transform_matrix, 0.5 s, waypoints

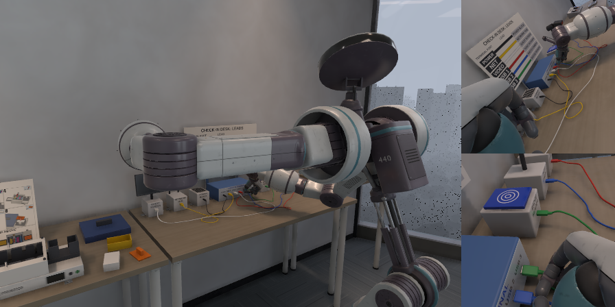R 907 -168 833, 60 21 -77, -5 -95 -30, 0, tips 24 49 133, 27 68 135, 9 55 83. L 594 493 1087, 14 -10 -98, -60 78 -17, 9, tips 24 -38 133, 26 -80 135, 9 -54 93. Base. Camera -509 935 1425, 81 -56 -18, -57 -83 0
right matrix: 0.799 -0.053 0.599 0.907 -0.222 -0.952 0.213 -0.168 0.559 -0.303 -0.772 0.833; gripper: 0.000; thumb: 0.024 0.049 0.133; index: 0.027 0.068 0.135; middle: 0.009 0.055 0.083
left matrix: -0.785 -0.603 0.145 0.594 -0.618 0.780 -0.103 0.493 -0.051 -0.170 -0.984 1.087; gripper: 0.009; thumb: 0.024 -0.038 0.133; index: 0.026 -0.080 0.135; middle: 0.009 -0.054 0.093
base: 0.000 0.000 0.000

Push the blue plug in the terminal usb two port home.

right matrix: 0.799 -0.051 0.599 0.913 -0.223 -0.951 0.216 -0.167 0.558 -0.306 -0.771 0.833; thumb: 0.026 0.061 0.127; index: 0.029 0.058 0.129
left matrix: -0.785 -0.603 0.144 0.595 -0.618 0.780 -0.103 0.492 -0.051 -0.170 -0.984 1.086; thumb: 0.024 -0.037 0.133
